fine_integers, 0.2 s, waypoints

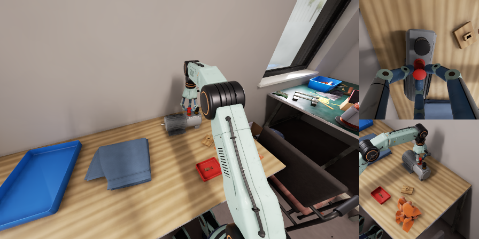R 557 -246 162, 0 0 -100, -71 70 0, 26, tips 0 -20 147, 19 11 147, -18 11 146. Base. Head -34 40. Camera 54 163 608, 64 -42 -64, -55 -83 0
55657,-24595,16215,12112,-28950,-46,2586,0,-2035,14694,1853,1089,14698,-1798,1075,14647,0,0,0,-5860,6989

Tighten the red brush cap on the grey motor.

55667,-24594,16068,13175,-28484,-37,764,0,-930,14140,473,227,13957,-462,295,13990,-13,-54,1,-5939,6918
